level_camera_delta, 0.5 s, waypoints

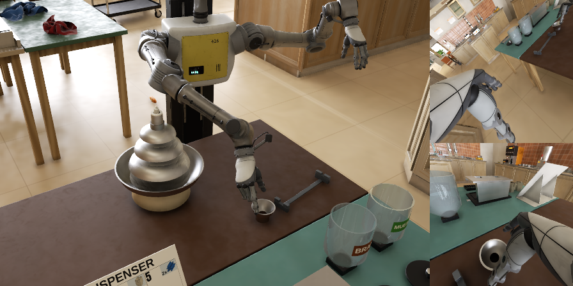R 171 939 1105, 44 89 -15, -34 1 -94, 73, tips 9 -10 133, 16 112 134, 7 47 80, -11 43 71. L 603 729 1791, 0 100 0, -35 0 94, 104, tips 9 10 133, 25 -112 135, 7 -113 135, -11 -113 131. Base. Camera 1022, 1 55 84, 100 -2 0

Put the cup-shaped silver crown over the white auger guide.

R505514499500500500488t502510501i500492501m500500501r500500500 L500500500500500500500 B500500500
